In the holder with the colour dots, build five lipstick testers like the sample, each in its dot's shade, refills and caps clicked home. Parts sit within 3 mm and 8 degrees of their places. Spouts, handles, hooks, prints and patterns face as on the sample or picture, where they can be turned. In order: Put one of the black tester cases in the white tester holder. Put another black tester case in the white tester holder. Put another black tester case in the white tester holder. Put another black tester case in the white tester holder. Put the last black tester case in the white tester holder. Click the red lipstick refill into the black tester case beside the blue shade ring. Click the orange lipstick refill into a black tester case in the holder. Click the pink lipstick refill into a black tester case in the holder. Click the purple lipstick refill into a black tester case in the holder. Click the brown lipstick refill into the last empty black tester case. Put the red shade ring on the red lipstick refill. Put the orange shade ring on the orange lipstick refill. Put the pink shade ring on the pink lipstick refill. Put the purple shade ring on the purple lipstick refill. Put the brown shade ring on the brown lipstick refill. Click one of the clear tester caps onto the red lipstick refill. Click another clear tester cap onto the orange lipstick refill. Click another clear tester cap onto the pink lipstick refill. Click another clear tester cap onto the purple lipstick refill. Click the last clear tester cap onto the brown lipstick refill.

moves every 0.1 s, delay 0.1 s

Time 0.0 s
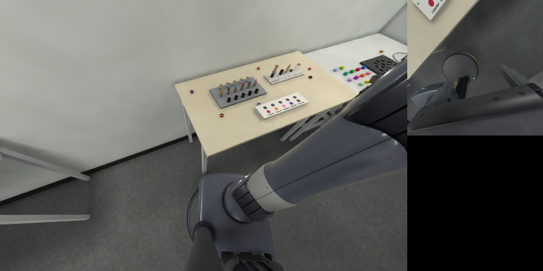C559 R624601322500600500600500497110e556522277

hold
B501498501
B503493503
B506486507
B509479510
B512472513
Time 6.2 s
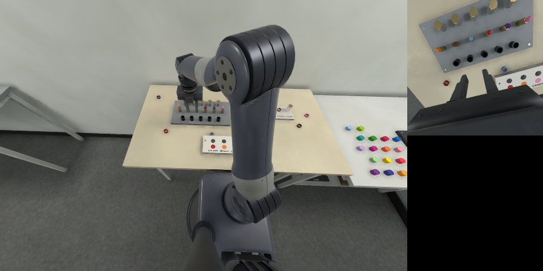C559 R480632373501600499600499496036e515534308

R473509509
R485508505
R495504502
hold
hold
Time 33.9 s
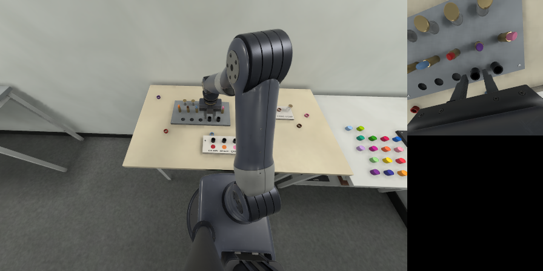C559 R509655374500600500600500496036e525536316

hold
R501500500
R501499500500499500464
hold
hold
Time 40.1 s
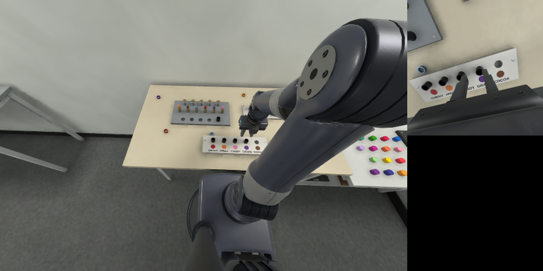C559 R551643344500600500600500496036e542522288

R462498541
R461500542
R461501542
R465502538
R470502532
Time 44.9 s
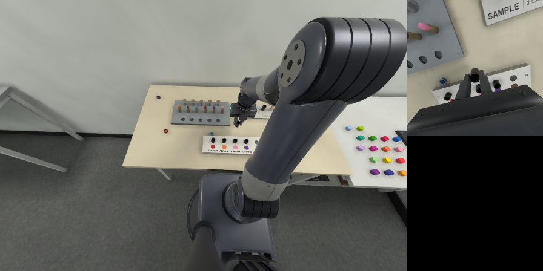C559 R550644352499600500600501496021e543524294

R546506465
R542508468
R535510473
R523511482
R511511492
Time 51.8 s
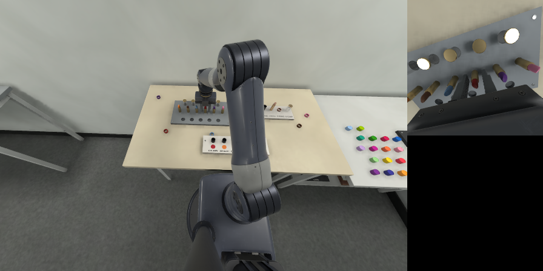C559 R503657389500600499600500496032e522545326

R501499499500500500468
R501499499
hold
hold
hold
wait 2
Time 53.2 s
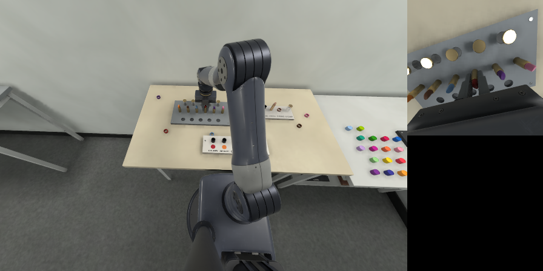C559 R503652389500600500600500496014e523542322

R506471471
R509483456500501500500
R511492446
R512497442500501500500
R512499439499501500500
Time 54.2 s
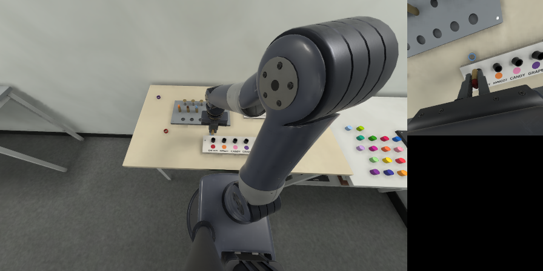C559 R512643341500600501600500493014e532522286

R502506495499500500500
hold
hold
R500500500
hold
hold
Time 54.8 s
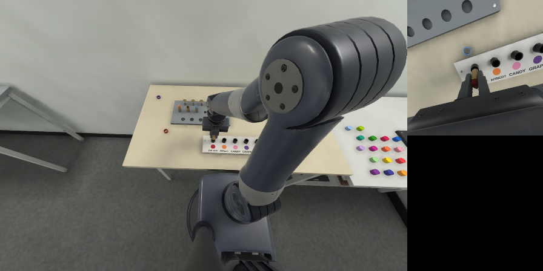C559 R513646339500600500600500493014e532522287

hold
R500500500
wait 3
R501504500
R501508500
R501510500
R501510500
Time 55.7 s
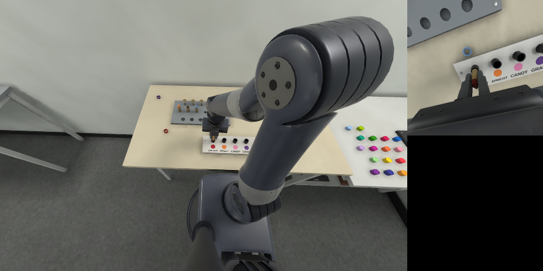C559 R513649339500600500600500493014e531523290

R500510499
R500510500
R501510500
R501510500
R501510500
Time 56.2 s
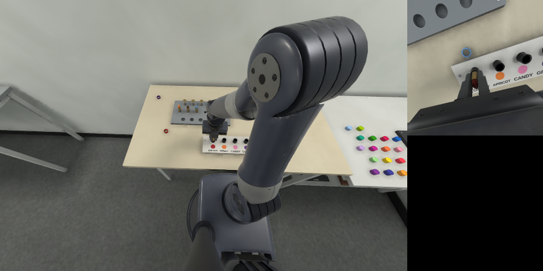C559 R513653339500600500600500493014e529525294

hold
hold
R501503500
R501496500
R501495500
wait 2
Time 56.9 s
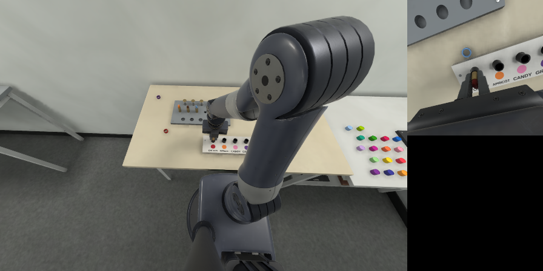C559 R513651339500600500600500493014e530524292

R500499500
hold
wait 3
R501502499
R501505499
hold
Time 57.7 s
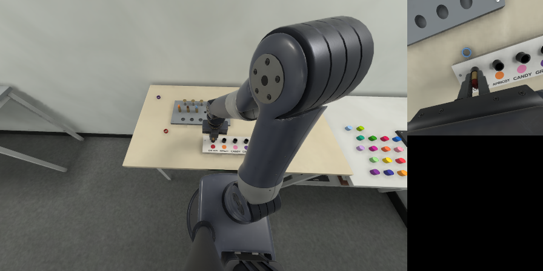C559 R513652339500600500600500493014e530524293

R500501500500500500518
hold
hold
hold
hold
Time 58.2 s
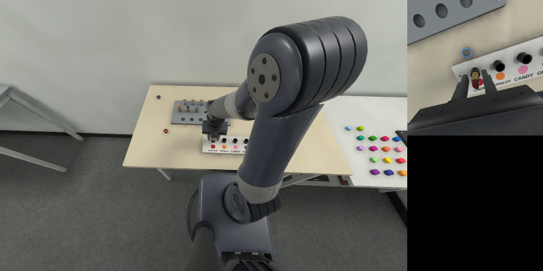C559 R513653339500600500600500493032e529524293

hold
R501493500
R501484500
R501470500
R499460502
R492460508
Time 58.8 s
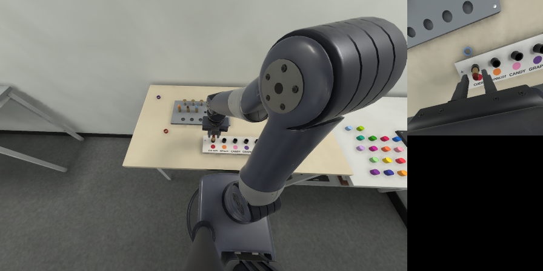C559 R512640339500600500600500493032e533522283

R483468518500498500500
R473484530500496500500
R465499539500495500500
R460506543500494500500
R458508544500494500500
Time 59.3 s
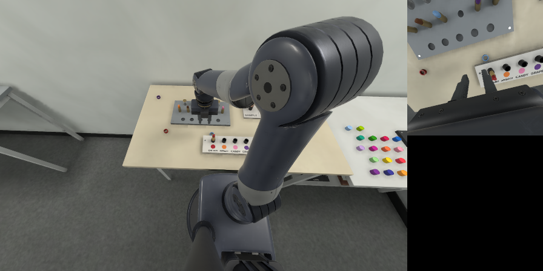C559 R496633356500600500600500501032e526525294

R460509543500494500500
R460509544500494501500
R459508545501494501500
R459508544501494501500
R463509540501495501500
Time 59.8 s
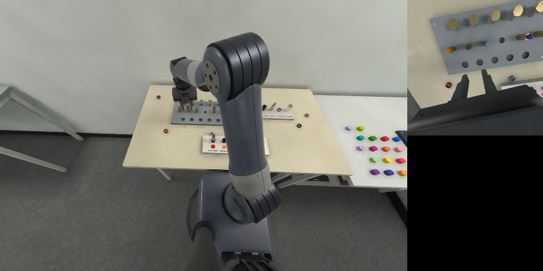C559 R476637378500600499599500511032e514536311

R470510533500496500500
R480510522500497500500
R490510512
R497505504501500501500
hold
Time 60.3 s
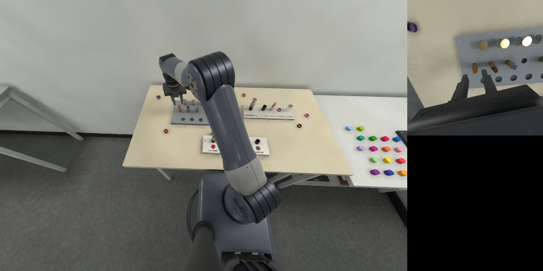C559 R464643391500600499599500516032e504551324

hold
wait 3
R502498499
R502498498
hold
hold
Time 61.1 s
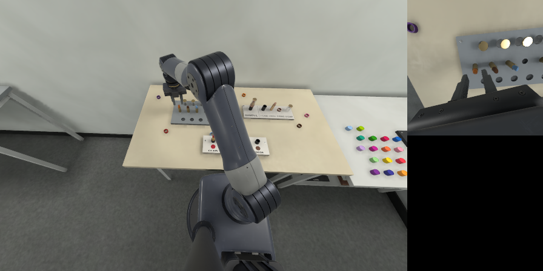C559 R464643391500600499599500516032e504551324

hold
R501506499
R501514499
R501523499
R501528500
R501524499
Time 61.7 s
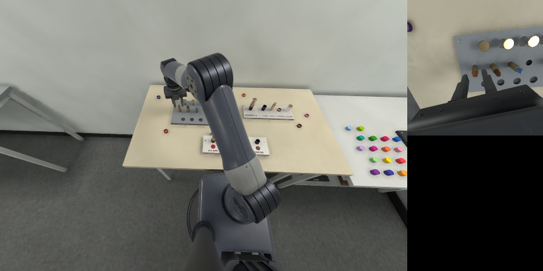C559 R464649391500600499599500516032e503553325

R501515499
R500506499
hold
hold
R501499499500500500468
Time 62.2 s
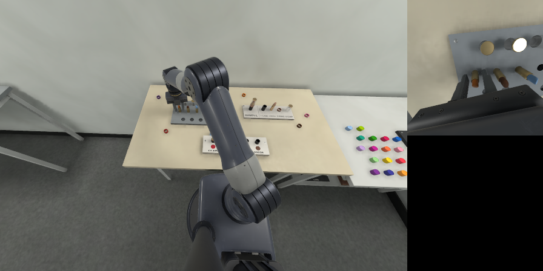C559 R464657391500600499599500516032e502556328

hold
hold
hold
hold
hold
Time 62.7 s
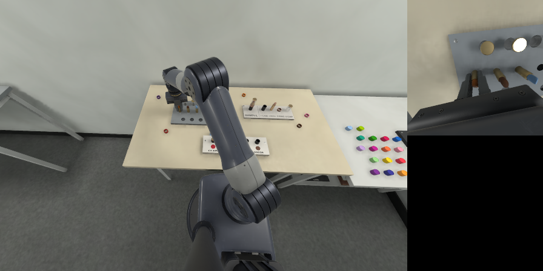C559 R464657391500600499599500516014e502556328

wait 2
R501493499
R501484499
R504472497
R508465493500501500500
R519467484500509500500
R531475474500517500500
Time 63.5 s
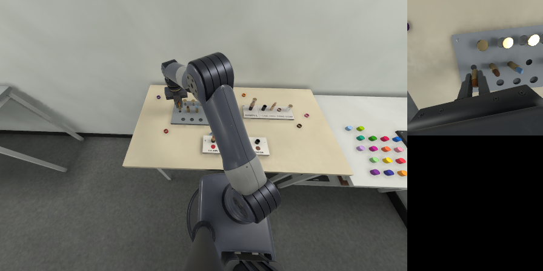C559 R466644389500600500599500514014e507547321

R540485467500522500500
R544492463500525500500
R546496461500527500500
R546496461500527500500
R546496462499526500500
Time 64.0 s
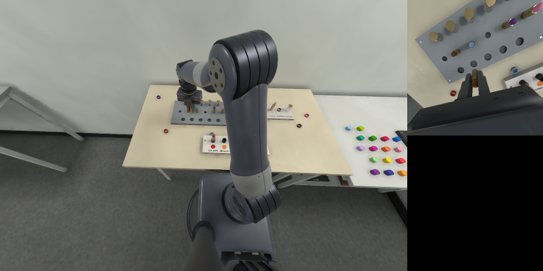C559 R486639372499600500596501473014e518533308

R546496461499526500500
R545496462499526499500
R546496461500527499500
R545498463500526500500
R544501464500525500500
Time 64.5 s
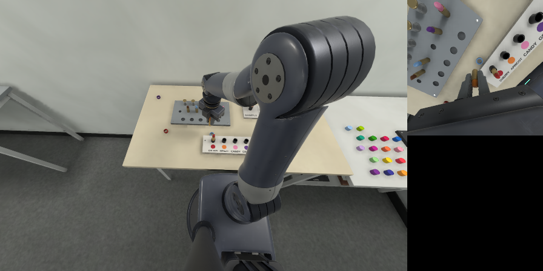C559 R511637352500600500571500430014e531523290

R535510471499519499500
R525519479499511499500
R513521490
R505516496500501500500
R501508499
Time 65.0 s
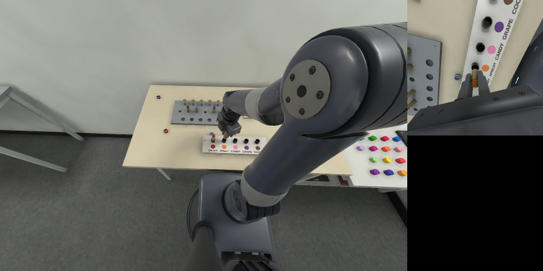C559 R527643338500600500548500412014e537521283

hold
hold
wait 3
R500501501
hold
hold
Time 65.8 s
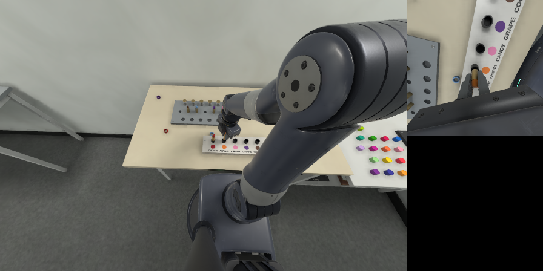C559 R527646338500600500548500412014e536522285

hold
R500503500
R500507499
R500510499
R501511499
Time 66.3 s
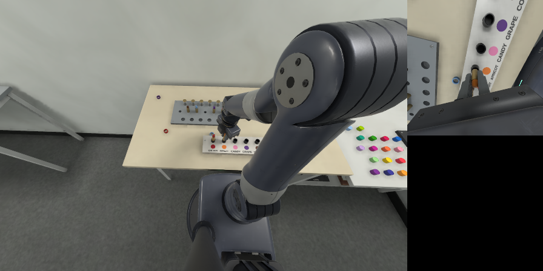C559 R527649338500600500548500412014e536522288

R501511500
R501510500
R500510500
R500510499
R500510500
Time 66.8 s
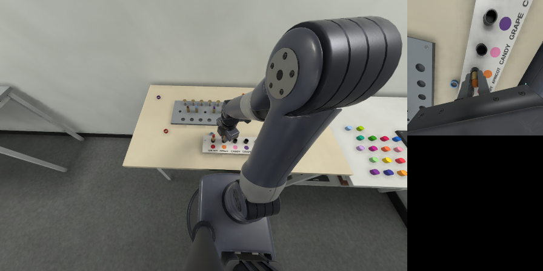C559 R527653339500600500548500412014e535524292

hold
hold
R500502499
R500496500
R501495500
R501496500
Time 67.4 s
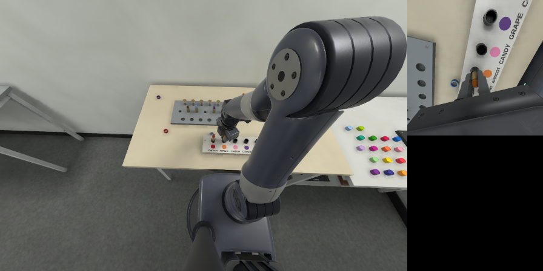C559 R527651338500600500548500412014e535523291

hold
hold
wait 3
R500502499
R500504499
R500504500
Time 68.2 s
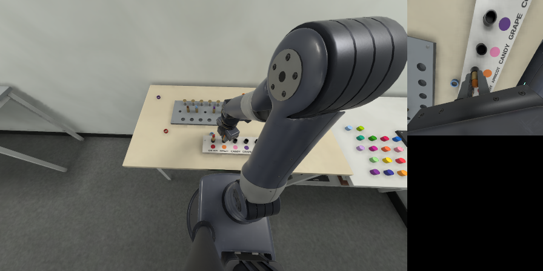C559 R527652338500600500548500412014e535523291

R501501500500500500518
hold
hold
hold
hold
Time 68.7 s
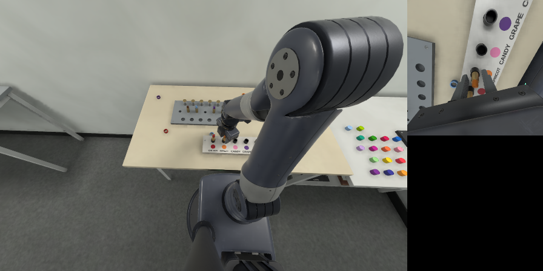C559 R527652338500600500548500412032e535523292

hold
R500493500
R500484500
R501471500
R501460502
R501461510500494500500
R501470519500486500500
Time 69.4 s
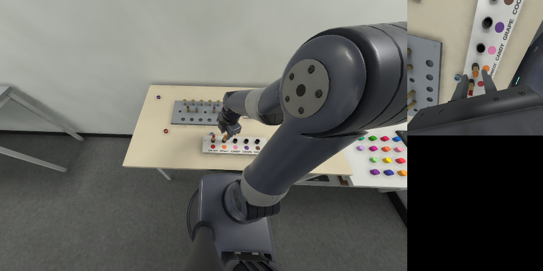C559 R527638339500600500549500413032e537521279

R501484527500475500500
R501497531500466500500
R502504533500462500500
R502506533500460500500
R502506533500460500500
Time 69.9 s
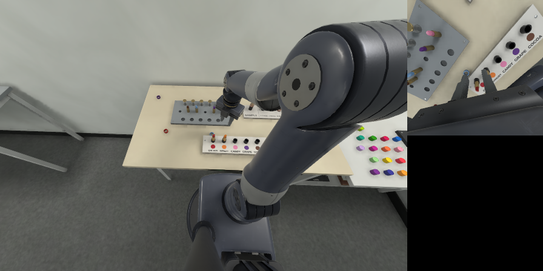C559 R528633355499600500588500453032e536523290

R501506532500461500500
R501506532501461500500
R501506532501461500500
R502506532501461500500
R502507532500461500500
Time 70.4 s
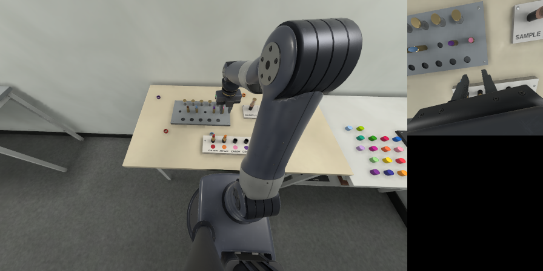C559 R528637373499600499597501525032e535529306

R502508531500462500500
R502509529501466500500
R501510521501479500500
R501510513
R500506505
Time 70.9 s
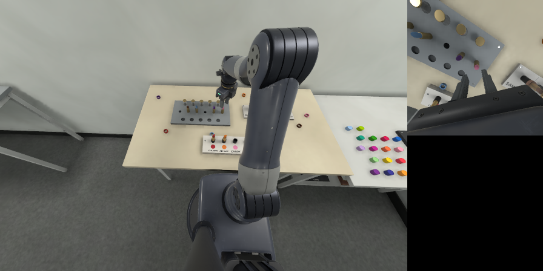C559 R529642388500600499569501573032e535537318

hold
hold
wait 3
R501499499
R501499498
hold
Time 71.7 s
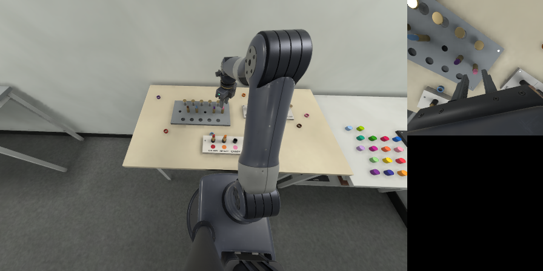C559 R529643389500600500569500573032e535537318

hold
hold
R500506500
R501514500
R501523499
R501528499
